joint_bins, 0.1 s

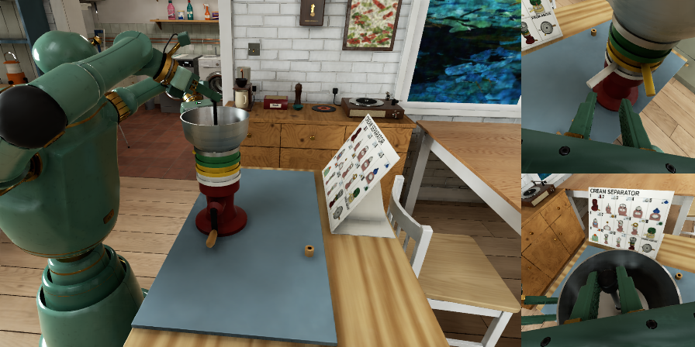R joints 135 29 -84 110 -125 77 38, 528 10 408, 71 47 -53, 55 -83 1, 22. L joints 135 74 -108 135 -96 48 -1, 464 170 249, 49 -63 -61, -79 -61 -1, 30. Torso joints 238. Base. Camera 720 -783 593, -8 89 -45, 100 9 1

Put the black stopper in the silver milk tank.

127 128 128 129 127 128 129 33 128 128 128 128 128 128 128 70 128 128 128 128
